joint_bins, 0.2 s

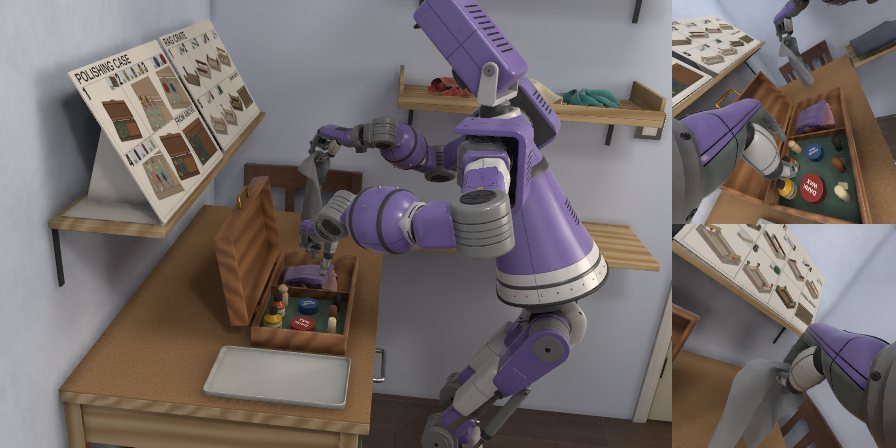R joints 66 33 -48 126 -5 -91 58, 559 -119 277, 56 -7 -83, 82 -10 56, 0, tips 16 42 122, 16 56 124, 7 45 63, -10 43 56. L joints 107 107 -100 128 113 -34 -42, 352 308 192, 14 -15 -98, -69 69 -21, 24, tips 15 -20 125, 15 -74 126, 6 -43 75, -10 -40 66. Torso joints 463. Base. Camera -147 1474 826, 34 -85 -39, -92 -39 5

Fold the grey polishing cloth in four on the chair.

134 122 130 131 140 123 120 0 128 128 128 128 128 128 128 128 128 128 128 128 128 128 128 128 128 128 128 65 128 128 128 128 128 128 128 128 128 128 128 128 128 128 128 128
